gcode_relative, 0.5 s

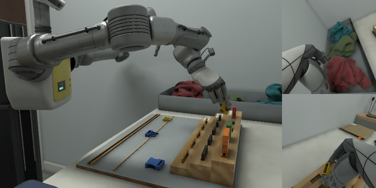R 750 -204 139, 47 7 -88, 13 -99 -1, 15, tips 15 27 134, 17 69 135, 7 48 68, -11 47 60. L 591 325 294, 0 0 -100, -100 0 0, 104, tips 9 10 133, 25 -112 135, 6 -113 135, -11 -113 131. Base. Camera 490 -987 329, -3 98 -19, 100 3 0

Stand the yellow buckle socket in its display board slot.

T1 G91 G1 X21.3 Y12.4 Z-28.6 A2.1 B-14.6 C-29.8 S0.5
T1 M100 (thumb) 0.1 -0.1 0.2
T2 G91 G1 X0.2 Y0.9 Z-0.4
